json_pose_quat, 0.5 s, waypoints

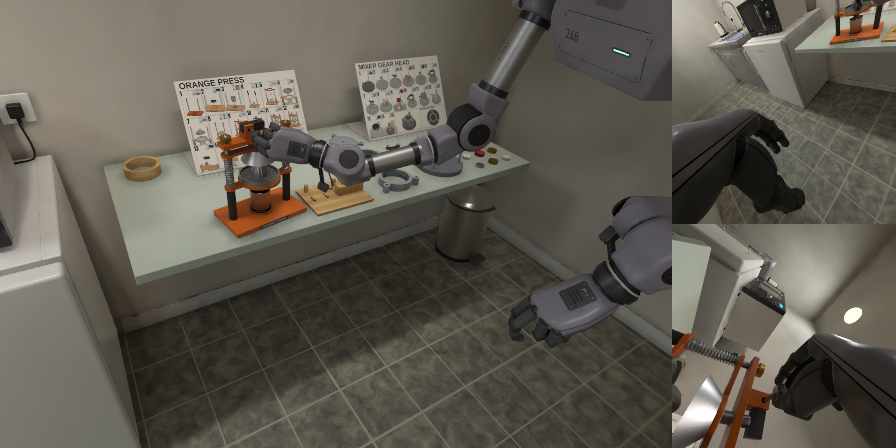R 635 -291 1053, 50 -87 0, 84 48 26, 9, tips 14 35 124, 21 59 126, 5 59 125, -12 43 55, -28 40 51. L 200 256 947, -14 -15 -98, -99 10 12, 59, tips 15 -9 124, 24 -84 125, 5 -84 126, -11 -40 66, -27 -37 60. Base. Camera 654 650 1479, -18 -79 -58, -98 18 6
{"right": {"position": [0.635, -0.291, 1.053], "rotation": [0.653, 0.430, 0.560, -0.272], "gripper": 0.009, "thumb": [0.014, 0.035, 0.124], "index": [0.021, 0.059, 0.126], "middle": [0.005, 0.059, 0.125], "ring": [-0.012, 0.043, 0.055], "little": [-0.028, 0.040, 0.051]}, "left": {"position": [0.200, 0.256, 0.947], "rotation": [0.103, 0.670, -0.735, 0.011], "gripper": 0.059, "thumb": [0.015, -0.009, 0.124], "index": [0.024, -0.084, 0.125], "middle": [0.005, -0.084, 0.126], "ring": [-0.011, -0.040, 0.066], "little": [-0.027, -0.037, 0.060]}, "base": [0.000, 0.000, 0.000]}

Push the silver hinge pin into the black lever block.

{"right": {"position": [0.639, -0.301, 1.051], "rotation": [0.659, 0.418, 0.566, -0.264], "gripper": 0.000, "thumb": [0.018, 0.056, 0.116], "index": [0.021, 0.047, 0.121], "middle": [0.005, 0.049, 0.120], "ring": [-0.012, 0.043, 0.056]}, "left": {"thumb": [0.015, -0.010, 0.124], "ring": [-0.012, -0.041, 0.065], "little": [-0.027, -0.037, 0.059]}}
